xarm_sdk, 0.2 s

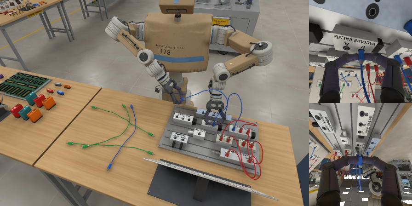R 411 74 182, 5 62 -78, -100 8 1, 7, tips 0 -12 129, 0 11 130. L 448 256 52, 45 4 -89, -13 99 -2, 8, tips 0 14 129, 0 -10 129. Base. Camera 1178 94 871, -72 -16 -68, -18 98 -4
right.set_servo_cartesian([411.2, 74.3, 182.3, 179.6, 38.7, -95.1])
right.set_gripper_position(44)
right.move_thumb(0.0, -12.4, 129.2)
right.move_index(0.0, 10.7, 130.0)
left.set_servo_cartesian([448.0, 256.1, 52.3, -178.7, 27.1, -172.1])
left.set_gripper_position(52)
left.move_thumb(0.0, 14.1, 129.1)
left.move_index(0.0, -10.2, 129.3)
base.move(0.0, 0.0, 0.0)

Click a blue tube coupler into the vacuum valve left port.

right.set_servo_cartesian([411.8, 74.4, 182.2, 179.6, 38.6, -95.1])
right.set_gripper_position(0)
right.move_thumb(0.0, 1.6, 120.0)
right.move_index(0.0, -12.2, 112.9)
left.set_servo_cartesian([448.0, 255.9, 42.0, -178.7, 26.9, -172.1])
left.set_gripper_position(0)
left.move_thumb(0.0, -1.4, 119.8)
left.move_index(0.0, 14.5, 111.2)
base.move(0.0, 0.1, 0.0)
